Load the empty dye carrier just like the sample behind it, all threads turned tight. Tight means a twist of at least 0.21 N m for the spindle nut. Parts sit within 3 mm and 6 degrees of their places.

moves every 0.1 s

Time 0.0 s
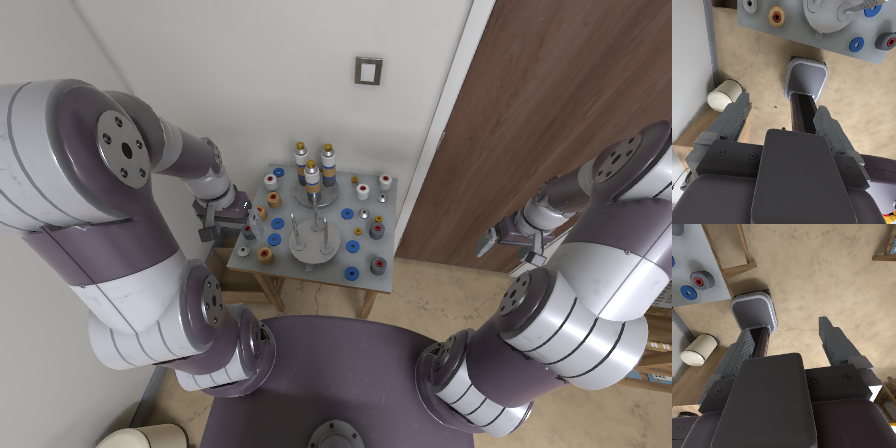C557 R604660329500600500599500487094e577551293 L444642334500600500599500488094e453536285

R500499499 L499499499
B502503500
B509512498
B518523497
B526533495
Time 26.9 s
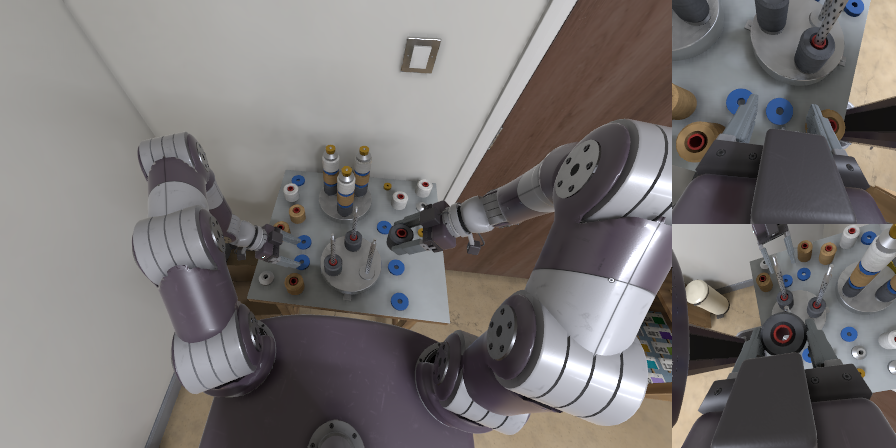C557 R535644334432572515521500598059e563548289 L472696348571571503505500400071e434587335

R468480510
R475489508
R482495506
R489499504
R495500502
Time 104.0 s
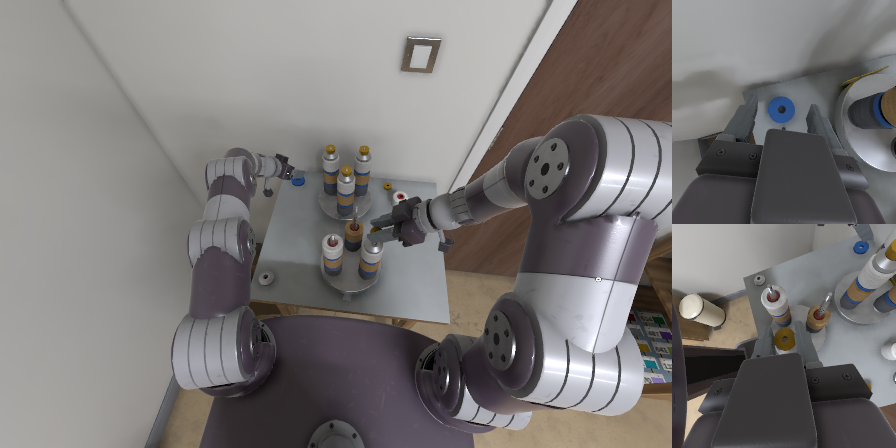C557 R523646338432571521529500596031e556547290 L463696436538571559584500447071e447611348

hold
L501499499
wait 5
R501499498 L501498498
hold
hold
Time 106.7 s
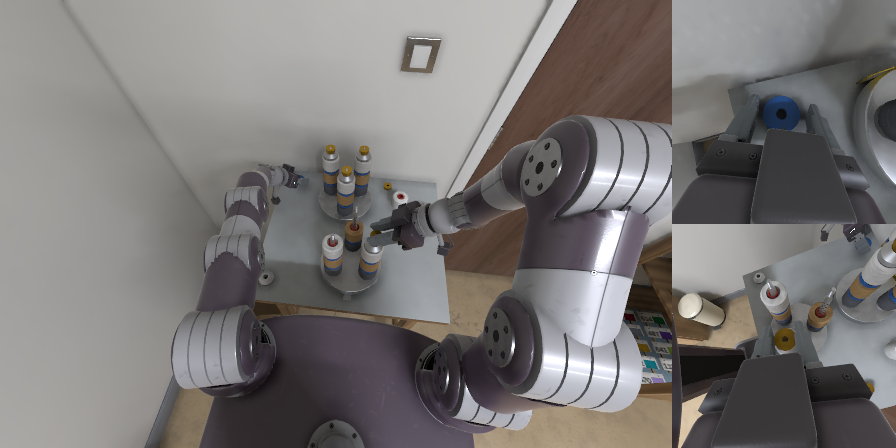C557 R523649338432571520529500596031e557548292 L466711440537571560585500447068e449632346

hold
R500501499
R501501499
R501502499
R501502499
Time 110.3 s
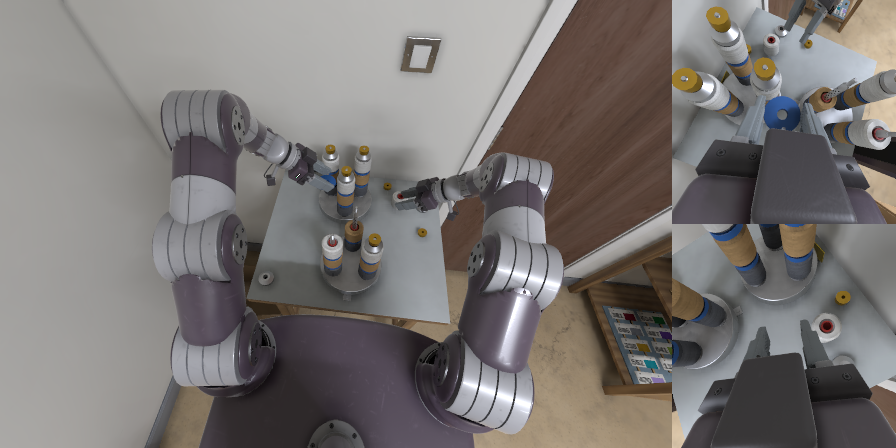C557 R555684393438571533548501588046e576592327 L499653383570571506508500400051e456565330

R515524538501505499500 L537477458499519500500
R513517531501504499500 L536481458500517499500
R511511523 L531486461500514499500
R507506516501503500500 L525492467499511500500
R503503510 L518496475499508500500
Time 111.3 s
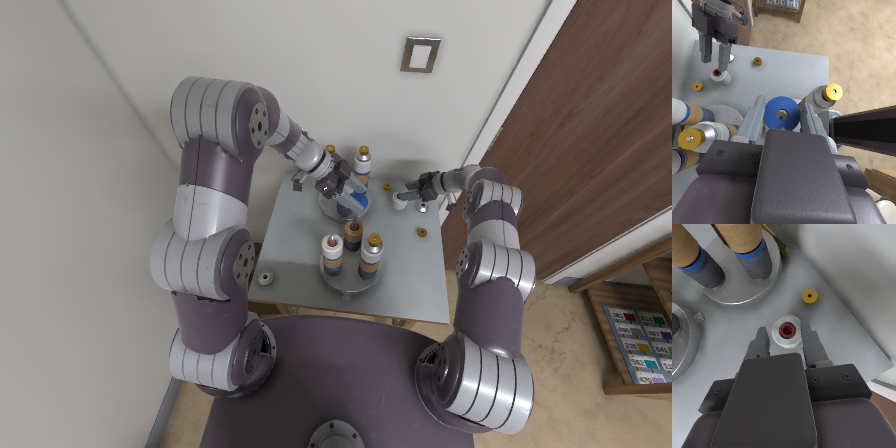C557 R562692407440571537553501585046e577613331 L518645360569571485479500402051e467556320

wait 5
R499498499
R498498499 L499500500
hold
L499499499
hold
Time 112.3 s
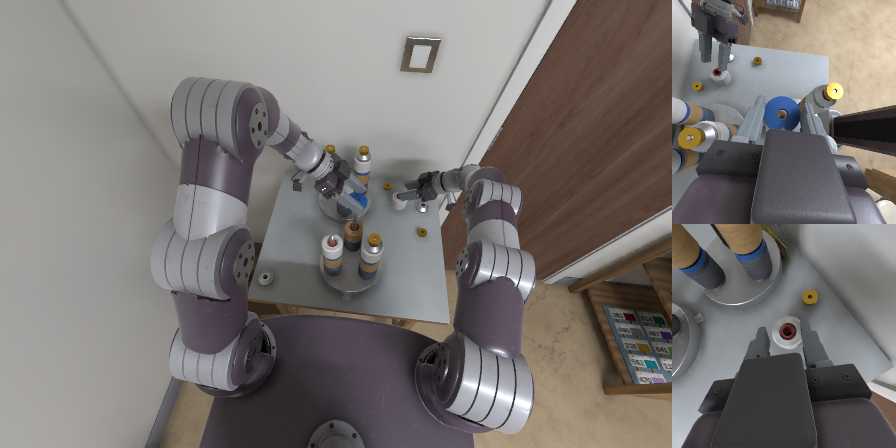C557 R561692407440571537553501585046e577613331 L518646360569571485479500402051e467556320

R499500499501500500525 L499500498
R498507500 L499504498
R496515501 L498509498
R495522503 L498511499
R495525503 L499512499
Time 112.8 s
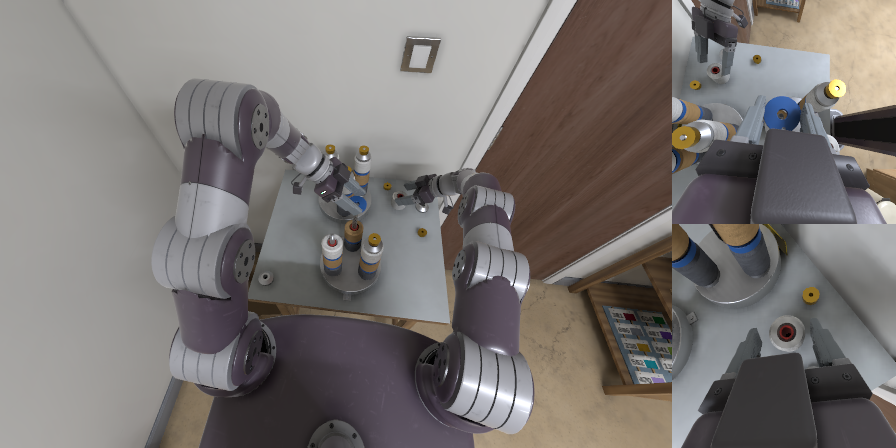C557 R560698409440570538553500585071e576620332 L517649360569571485479500402051e467557322

R496522502 L500514498
R497516500 L500517498
R498509500 L499523499
R499505499 L499529499
R500501499500500499500 L499533499
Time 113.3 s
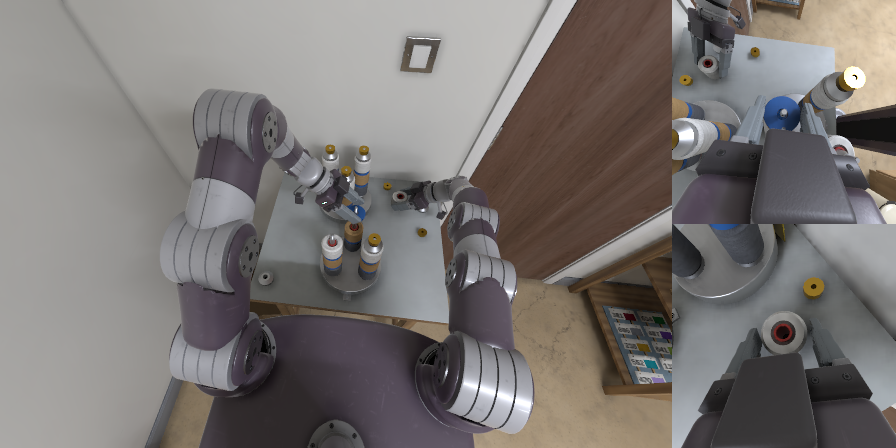C557 R559706410440570538553500585071e575631331 L517660359569571485479500402051e468564328

L499535499500500500500
L499529498
R499499498 L499521499
L499513499
L499506499
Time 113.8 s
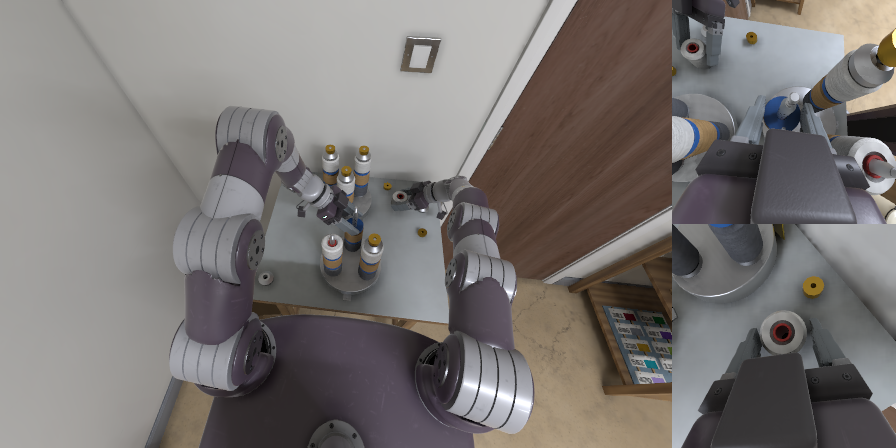C557 R559706410440571538553500585071e575631331 L517674359569571485479500402051e469574333

L499502499
hold
hold
L499500500500500500500
hold
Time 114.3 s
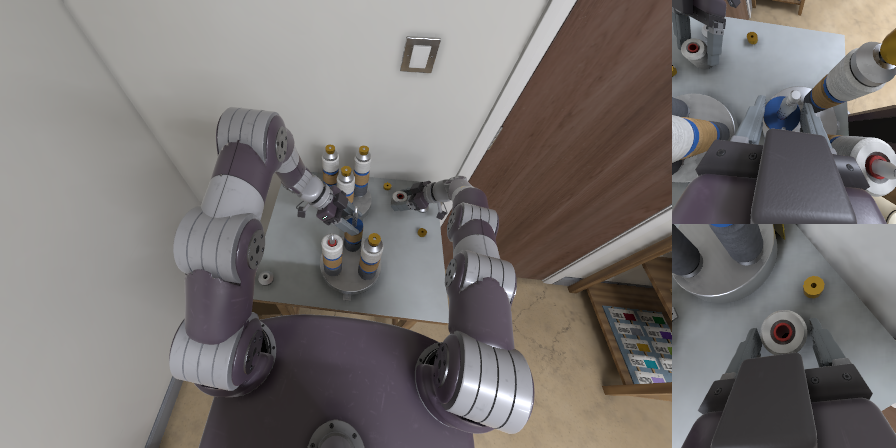C557 R559706410440571538553500585071e575631331 L517674360569570485479500402051e469574334

hold
L500500499
R499498499500500500482 L500500499501500500517
hold
L499499499500500500500
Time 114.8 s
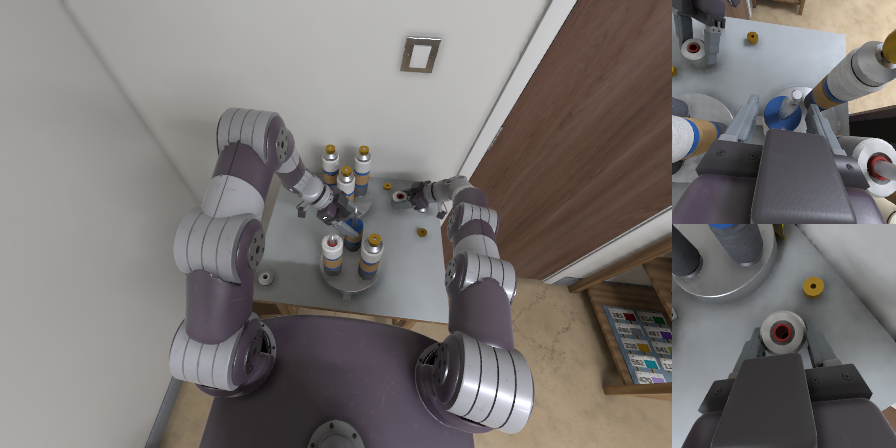C557 R559706410440571537553500585058e575631331 L517675360569571485479500402068e469574334

R499499498
hold
R499494498500500500494 L498500499
R499487497 L495501499
R497477496500499500500 L488500500
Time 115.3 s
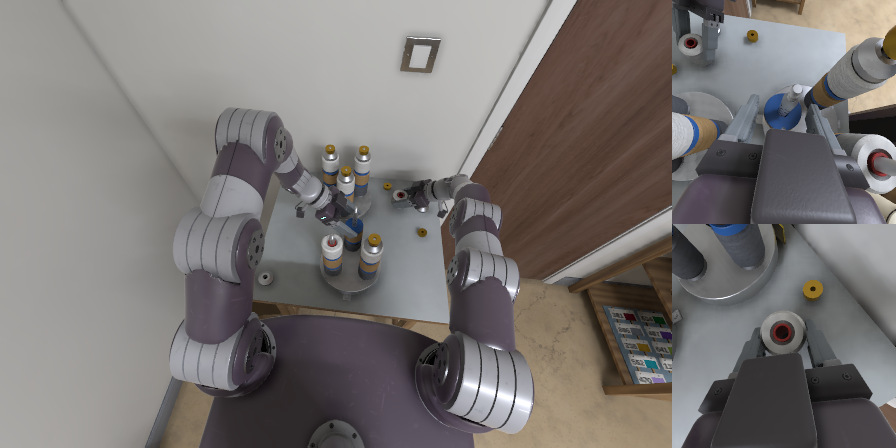C557 R559703409440571538553500585058e575627331 L516675360569571485479500402068e468574334

R494468493500497500500 L481500501
R490459489500495500500 L472500502
R486454485500493500500 L464502501
R482453481500491500500 L456505498500499500500
R480454479499489500500 L450508494
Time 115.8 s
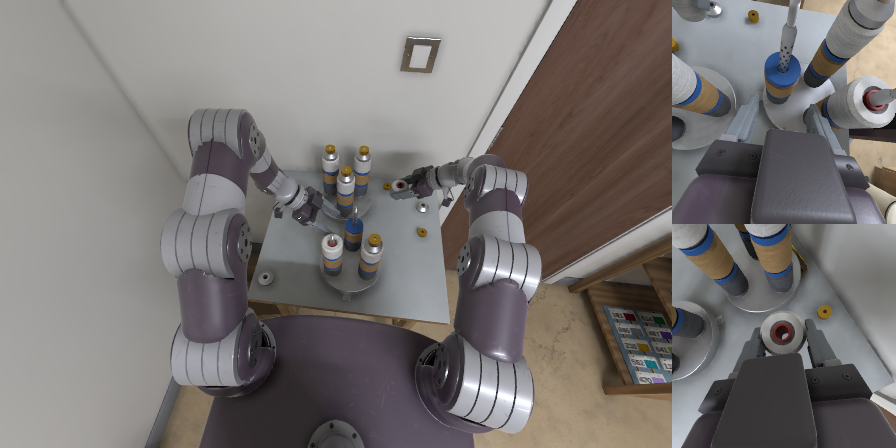C557 R552682403437571532544499590058e574602331 L498677360570570486480500402068e458575335

R478455477499488501500 L449510489500498501500
R477457475499488501500 L450513484
R476459474499488501500 L453515479500498501500
R475460473500488500500 L455517474
R474462471500488500500 L457518471500498501500
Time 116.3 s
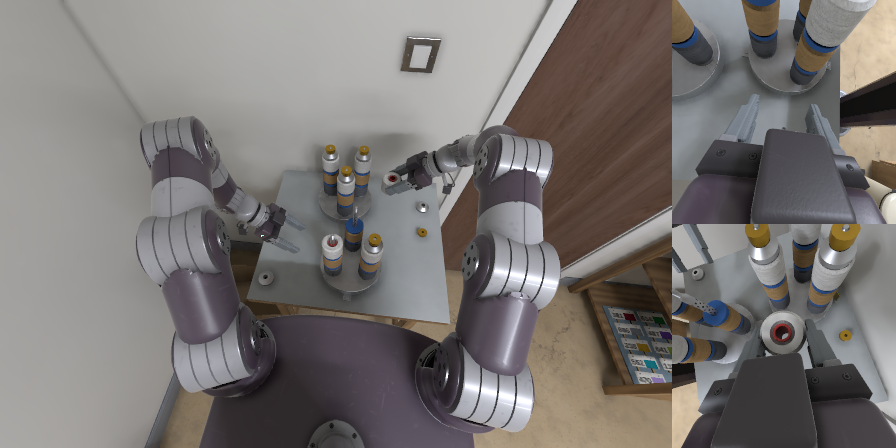C557 R540660390432571518525499597058e568581326 L472684351570570488483500401068e439578334

R473463470499488501500 L459519469500498501500
R473466469499488501500 L460518469500498501500
R472468468500488501500 L460518469
R471470467500489500500 L464516473499499501500
R470473466499489500500 L469512479
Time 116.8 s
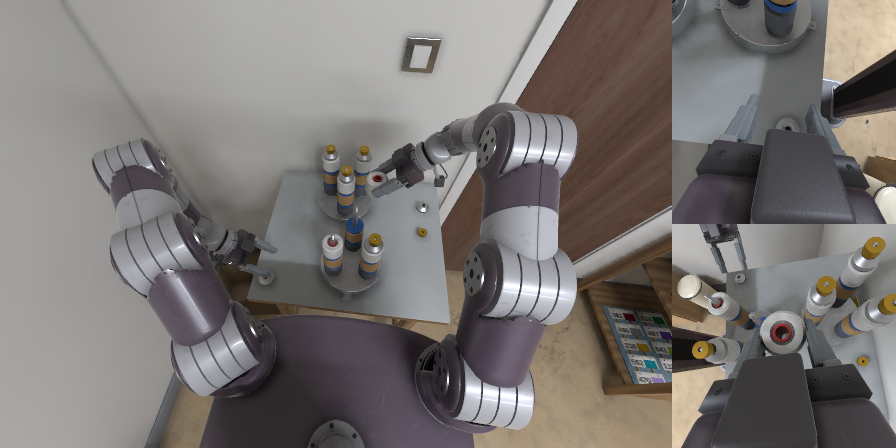C557 R525644374430571504505499600058e560564317 L452693337570570491487500401068e421585329

R472480468499491500500 L476508484500499501500
R476487473499493501500 L483505490
R482493479500495501500 L490503494
R487497484500497501500 L495501497
R493499490
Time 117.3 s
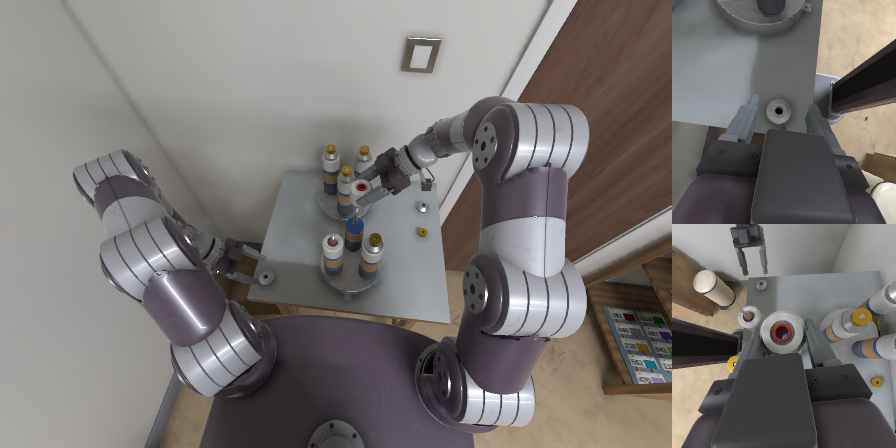C557 R514640363429571497496500600058e554557310 L445696333570571491488500401068e414588325

R497499494500499500500
L501499499500500500500
hold
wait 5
R502500499 L502499499
hold
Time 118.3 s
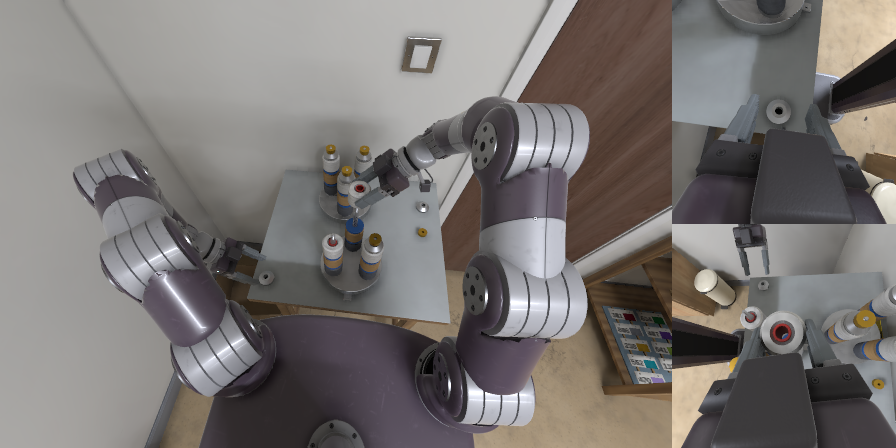C557 R514640362429571497495500600058e553557310 L445696333570571491487500401068e414588325

hold
hold
R500508498
R499516498
R499517499
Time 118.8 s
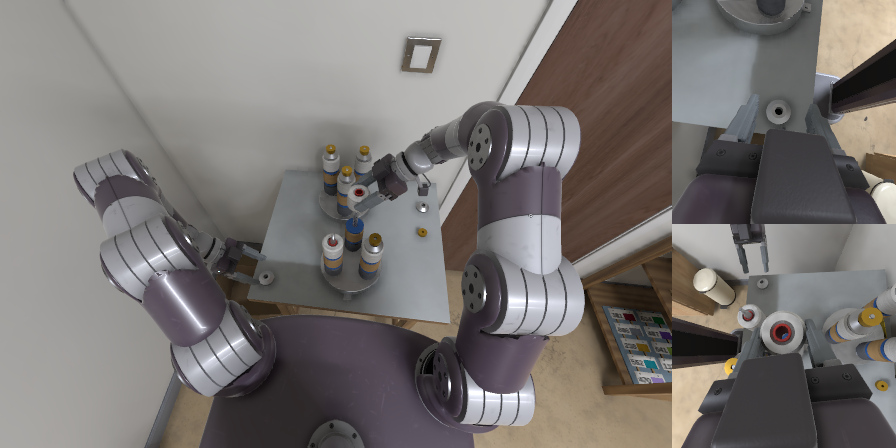C557 R513644362429571497495500600058e553558311 L445696333570571491488500401068e414588325

R500514499 L501499499
R501513498
R501515498
R501520498
R501526499
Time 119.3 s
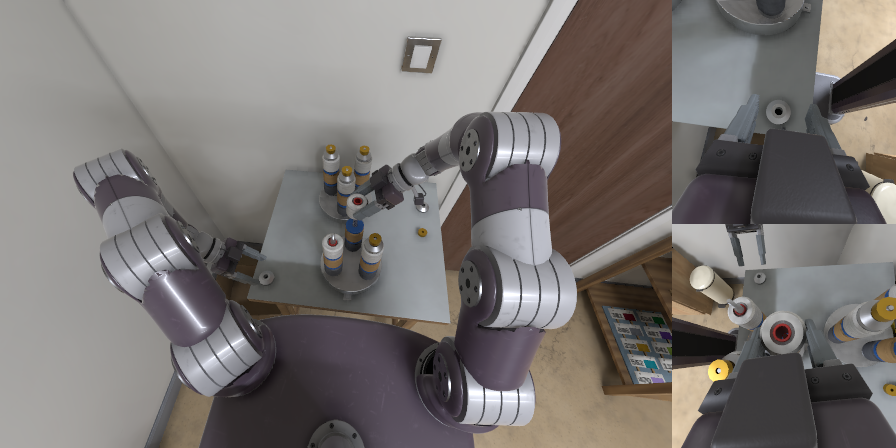C557 R513654362429571497495500600058e553563315 L445696333570571491488500401068e414588325

R501530499
R501531499
R501526498
R501519498
R501511498500500500500
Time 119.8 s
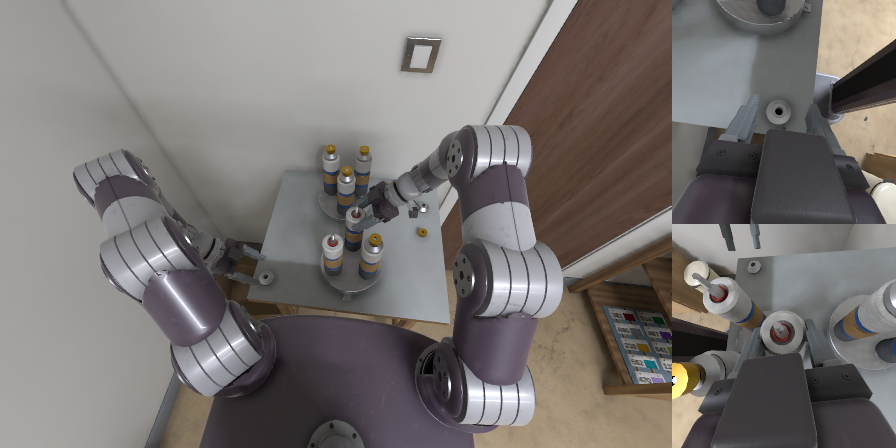C557 R513668362430571497495500600058e553572321 L445696333570571491488500401068e414588325

R501505499
R501502499
hold
hold
R501499499
hold
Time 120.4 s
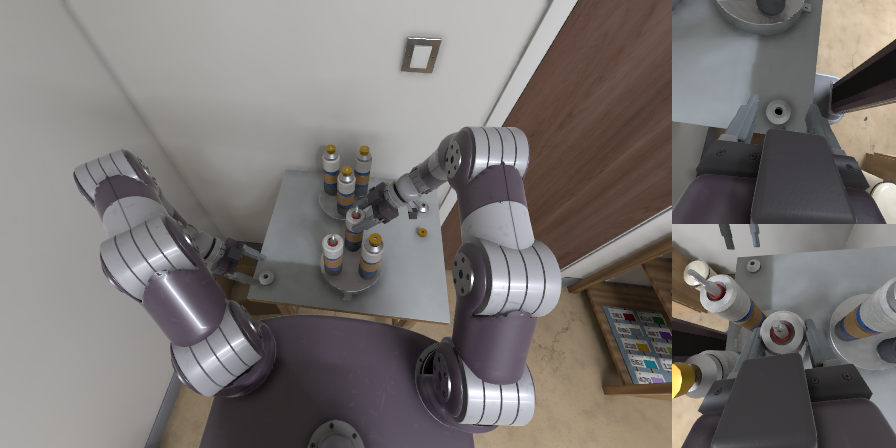C557 R513669362430571496495500600058e554573322 L445696333570571491488500401068e414588325

hold
hold
R501499499500500500513
hold
hold
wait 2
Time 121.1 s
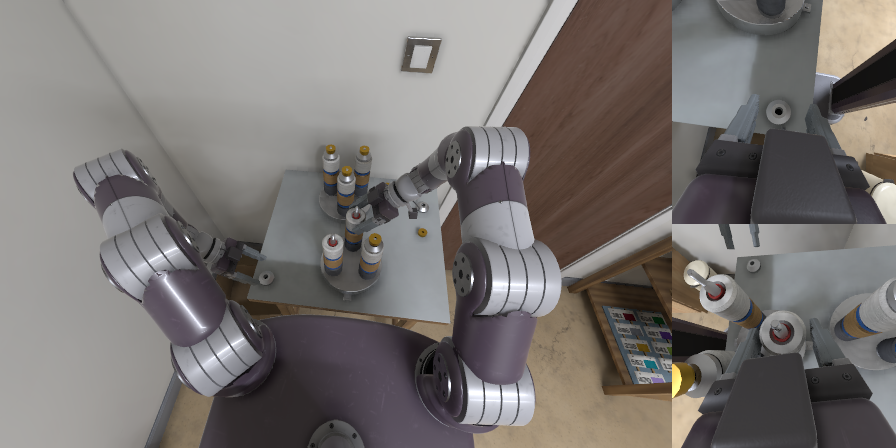C557 R513669362430571496495500600071e554573322 L445696333570571491488500401068e414588325

R503500499
R506501499
R512501500
R519501501
R527503505500501500500
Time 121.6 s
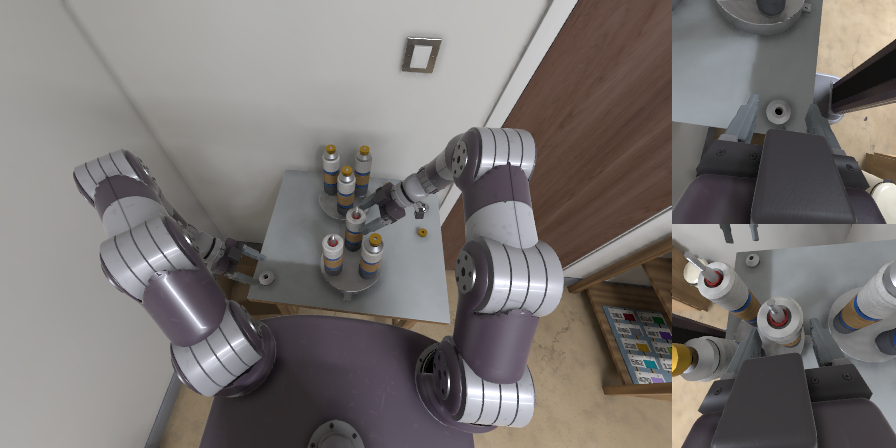C557 R520669363430571496495500600071e557574322 L445696333570571491488500401068e414588325

R535505509500503500500
R541510515500507500500
R545514521501512500500
R546517525501516500500
R545519528500518500500
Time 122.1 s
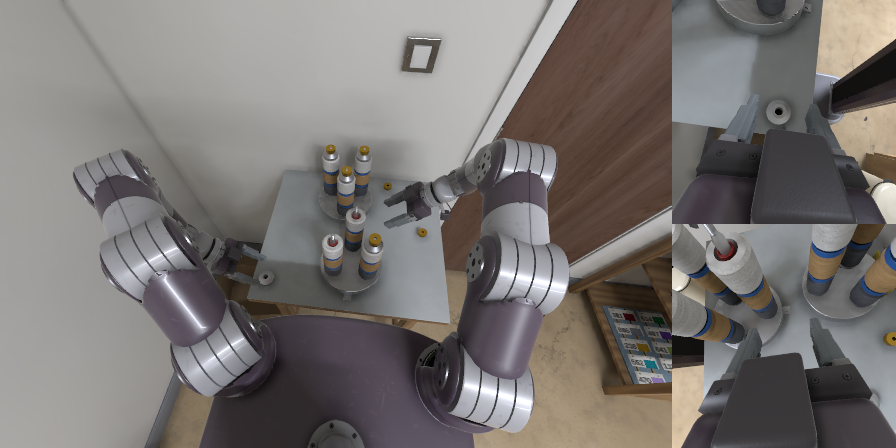C557 R542676373430570510514500599071e570582325 L445696333570571491488500401068e413588325

R542520530500519499500
R540520531501519499500
R540519531501520499500
R540519532500520499500
R540520532500519500500
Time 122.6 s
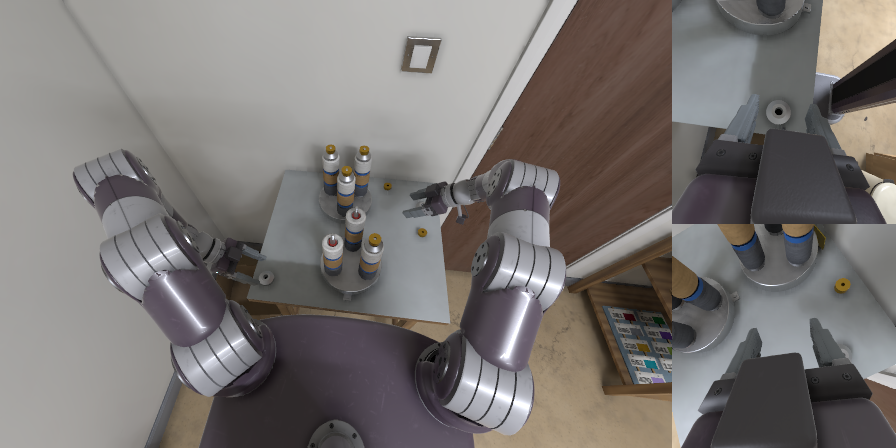C557 R563687390437571532547501589071e581595326 L445696333570571491488500401068e413588325

R542520532501519500500
R539517529501517499500
R533512524501513499500
R525508518501509499500
R518505512501506499500
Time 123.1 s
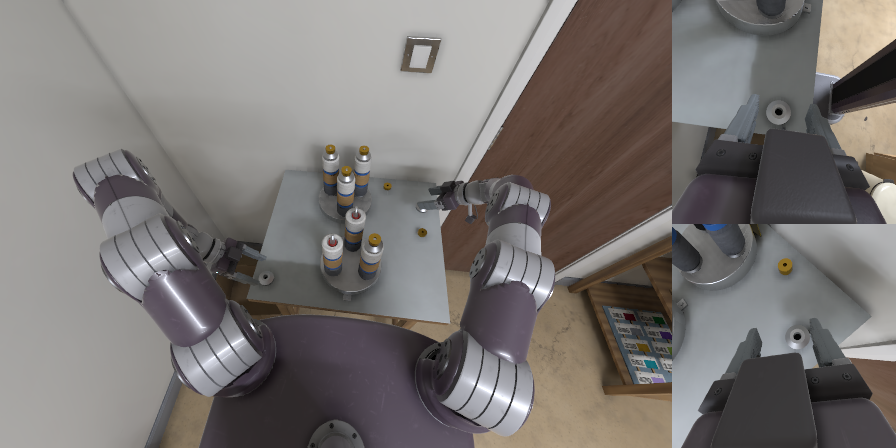C557 R581694402446571546565500576071e587611327 L445696333570571491488500401068e413588325

R511502507
R506501503500502500500
hold
hold
hold
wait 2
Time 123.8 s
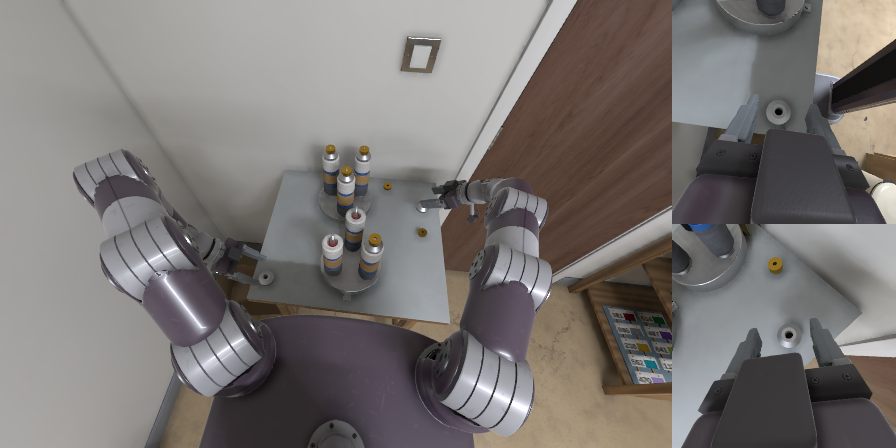C557 R583695404448571547567500574071e588614327 L445696333570571491488500401068e413588325

R499498499
hold
hold
hold
R498508501500500500492
R497516503
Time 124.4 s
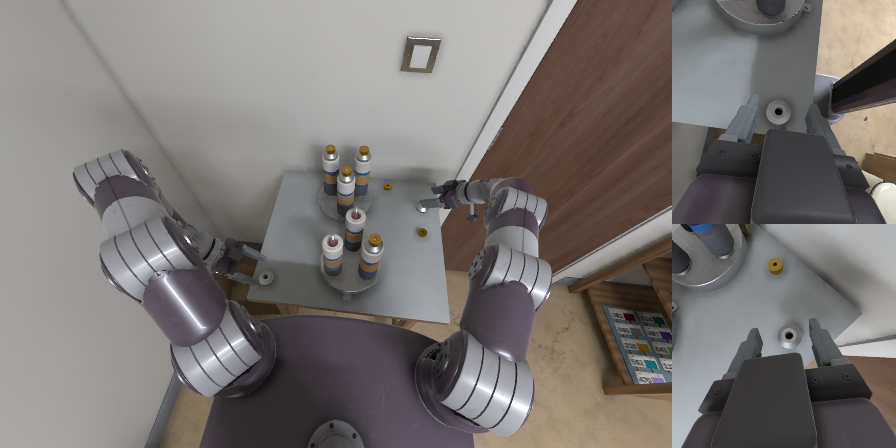C557 R583696404448571547567500574063e588615327 L445696333570571491488500401068e413588325

R497523503
R497524503
R497522502
R499515501
R499509500
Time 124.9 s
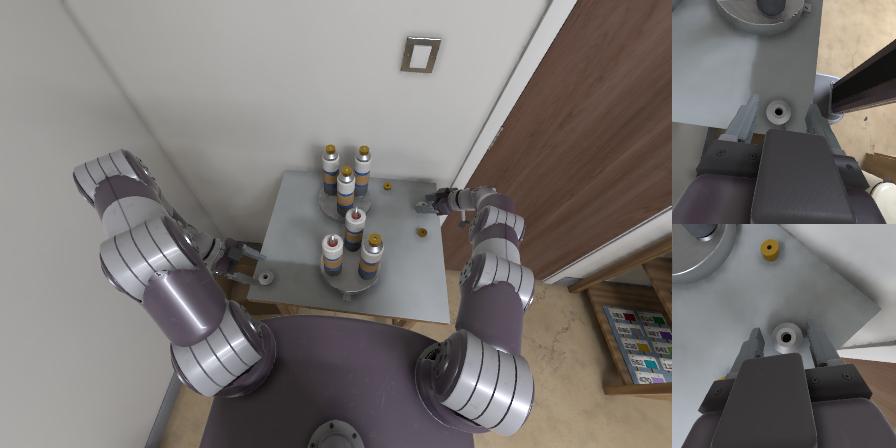C557 R581707406447571547567501574063e586630326 L445696333570571491488500401068e413588325

R499505499
hold
R500500499
hold
hold
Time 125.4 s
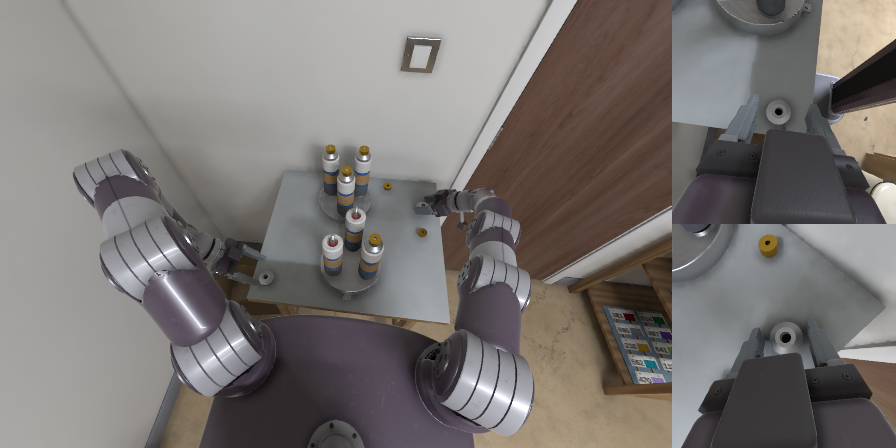C557 R581709406447571547567500574063e586632326 L445696333570571491488500401068e413588325

R500498499500500500475
hold
hold
hold
hold
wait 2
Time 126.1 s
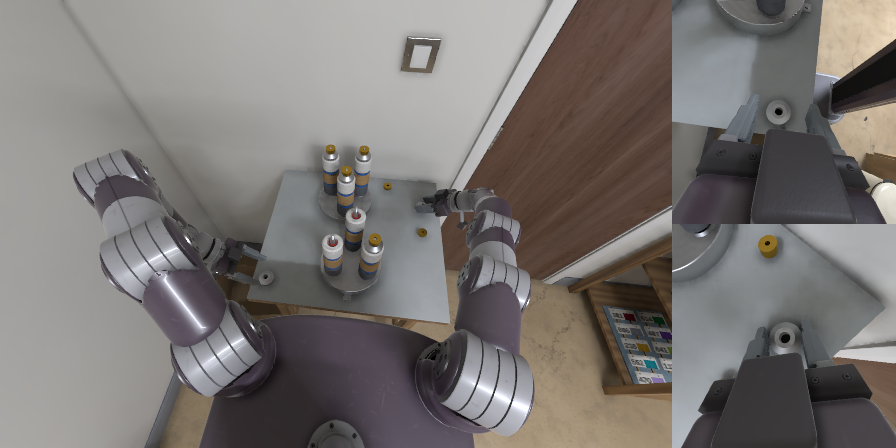C557 R581709407447571547567500574048e586632326 L445696333570571491488500401068e413588325

hold
R500498499
R500493498
R499485498
R496474496
R491466493
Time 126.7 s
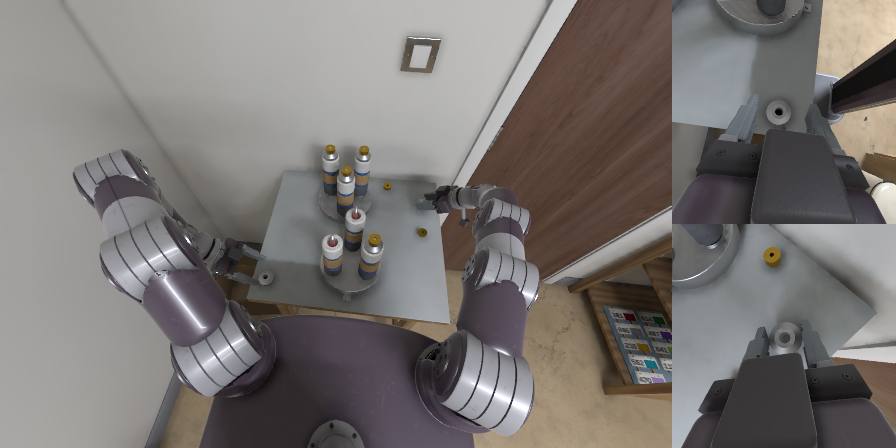C557 R580702406448571548567500574048e586624327 L445696333570571491487500401068e413588325

R485459489
R480456486
R476455483500499500500
R473457482
R471460481
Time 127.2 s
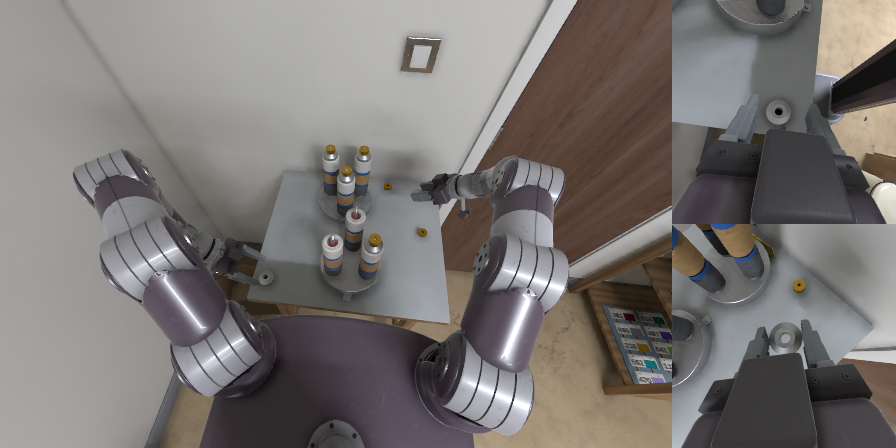C557 R568680398448571548568499574048e581593326 L445696333570571491487500401068e413588325

R469461479
R468464478
R467465478
R466467478
R465467477
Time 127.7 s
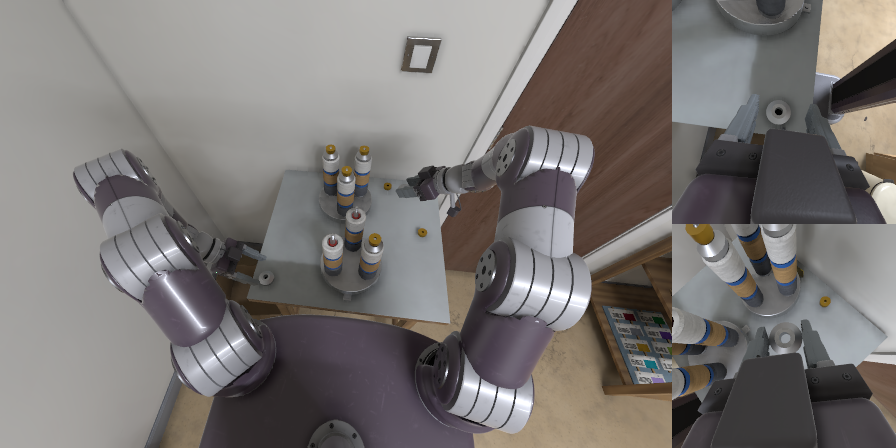C557 R551663387448571548568499574048e570571317 L445696333570571491487500401068e413588325

R464469476
R463471476
R462474475
R462476474
R460478473
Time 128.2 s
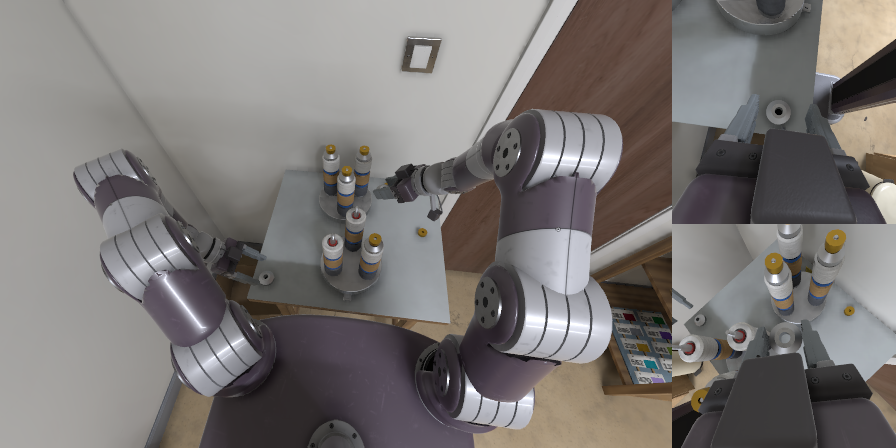C557 R531649375448571548568500574048e558556305 L445696333570571491487500401068e414588325

R460481473
R465487477
R471492480
R479496485
R486498489
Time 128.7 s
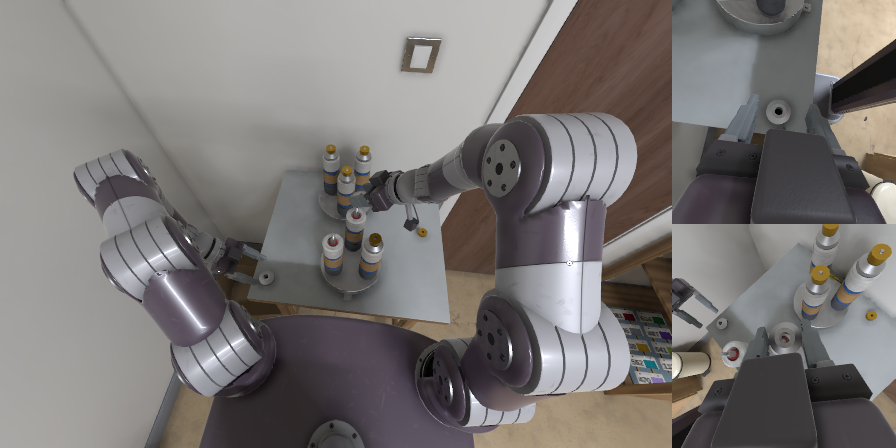C557 R515645365448571547567500574048e549549295 L445696334570571491487500401068e414588325

R492500493
R496499496
hold
R500498499
hold
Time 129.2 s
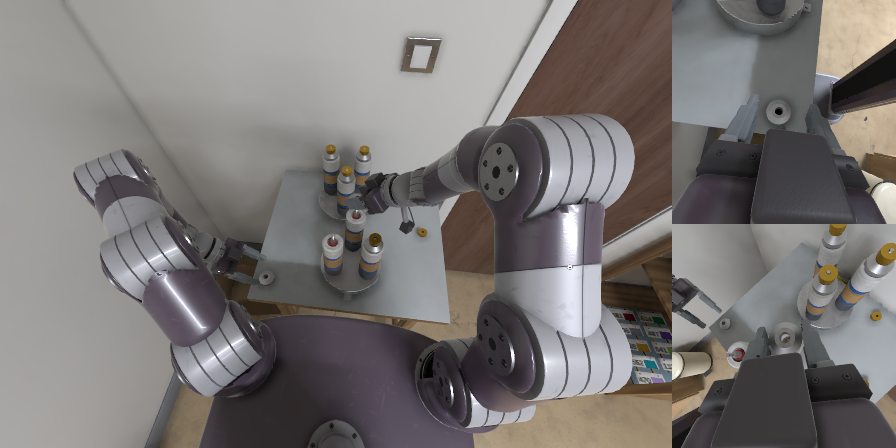C557 R513645364448571547567500574048e548549294 L445696333570571491488500401068e414588325

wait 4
R502499498
hold
hold
hold
R502505498 L503507499500500500494
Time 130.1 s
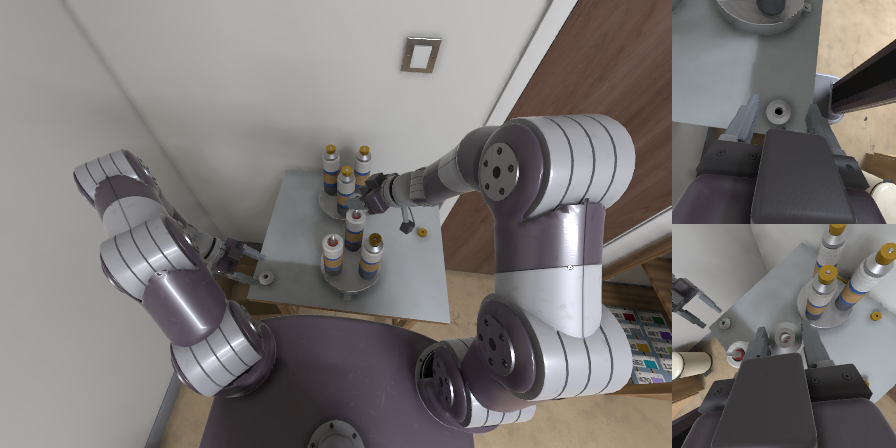C557 R514645364448571547567500574048e548549294 L445696334570571491488500401068e414588325

R502511497501500500500 L506516500
R501513498 L507523500
R501511498 L506525499
R501513498 L505521499
R501515498 L503515499
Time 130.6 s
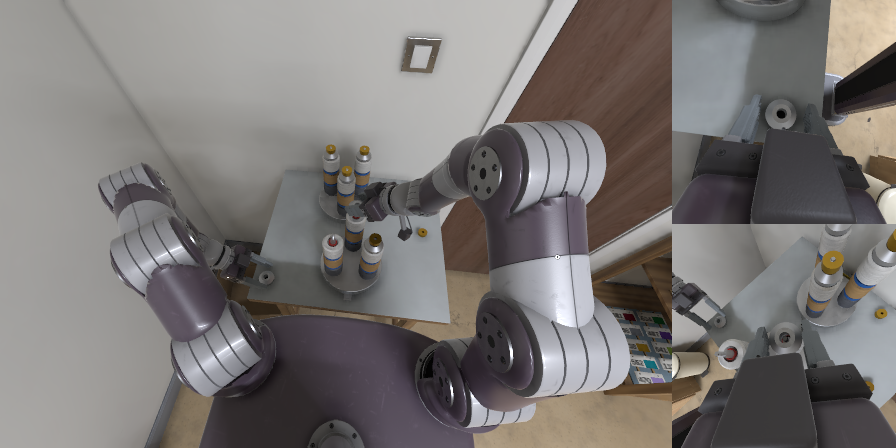C557 R514652363448571547567500574048e548553298 L448708334571570491487500401062e414598329

R501517498 L502510499
R501516499 L501505500
R501511499 L501501500
R501506498
hold
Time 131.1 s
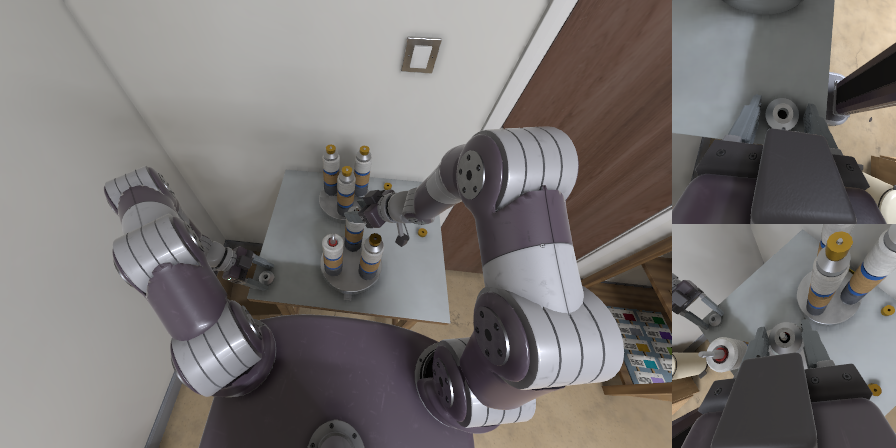C557 R514659363447571548567500574048e547558302 L448710334570571491487500401062e414601329

hold
hold
R501499499500500500500
hold
hold
hold
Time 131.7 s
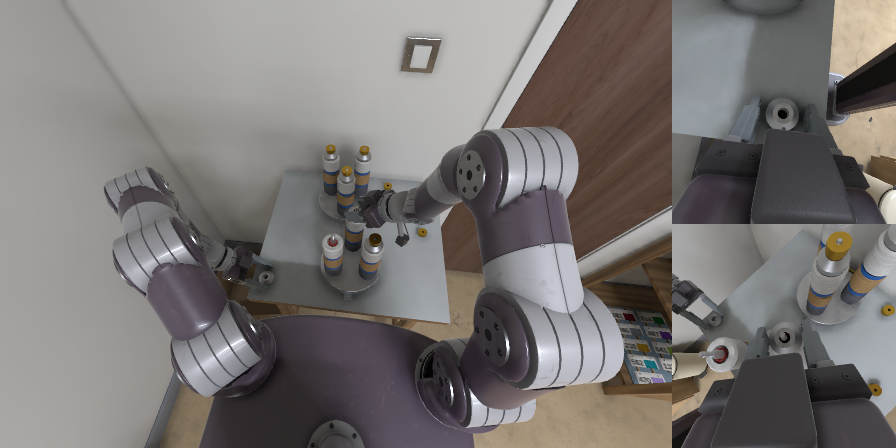C557 R514659363447571548567500574048e547558302 L448710334570571491488500401062e414601329

R501499499500500500515 L500499499500500500475
hold
hold
hold
L501499499
R502499497 L501494499
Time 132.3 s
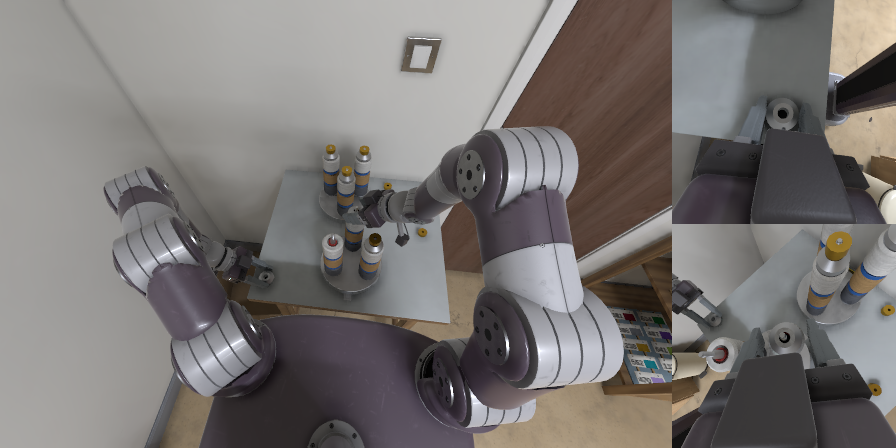C557 R514659364448571547567500574063e547558302 L448710334570571491488500401047e413601329

R504498496 L502487499
R509494494 L504476499
R514489493 L507466499
R522488499 L512457500
R531490508500501500500 L517451501
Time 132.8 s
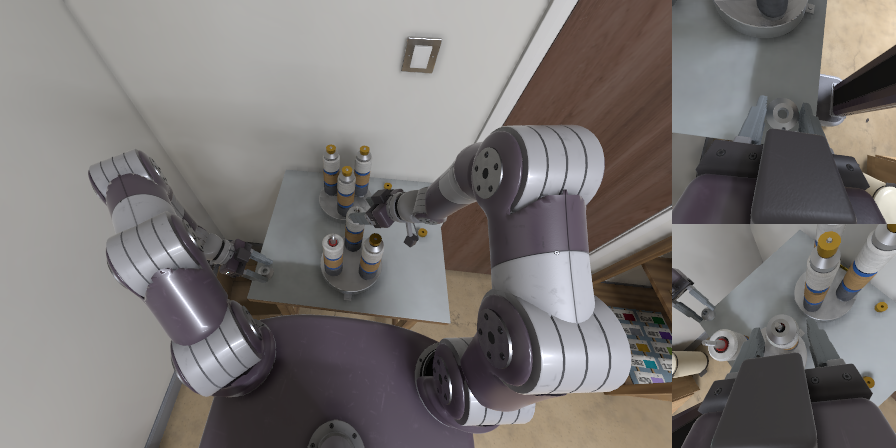C557 R520655362448571548567500574063e551555299 L451696334570571492488500401047e418587327

R534500521500503500500 L522450502
R532510533500506500500 L525450502
R529518541500508500500 L527451503
R526522543500509500500 L529452502
R522523543500509499500 L531454502
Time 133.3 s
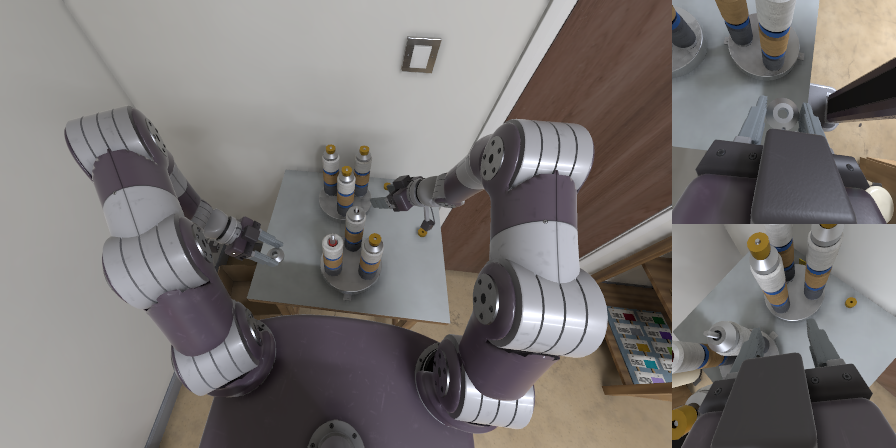C557 R535661379452571552574501567063e558563310 L463671335569571491488500401047e432564320

R520524544501510499500 L533454502
R519526544501510500500 L536456503
R517527544501510500500 L539459503
R516527544501510499500 L542464504
R515528544501511499500 L544468504
